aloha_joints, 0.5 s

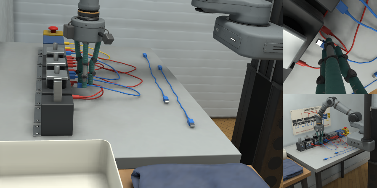R joints 7 -23 53 87 -12 47 14, 628 95 60, 0 0 -100, -19 -98 0, 20. Torso joints 787. Base. Camera 751 1243 495, -24 -90 -37, -97 22 10
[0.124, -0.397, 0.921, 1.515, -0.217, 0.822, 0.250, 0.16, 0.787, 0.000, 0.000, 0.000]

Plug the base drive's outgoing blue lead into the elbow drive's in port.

[0.119, -0.394, 0.936, 1.509, -0.217, 0.805, 0.272, 0.12, 0.787, 0.000, 0.000, 0.000]
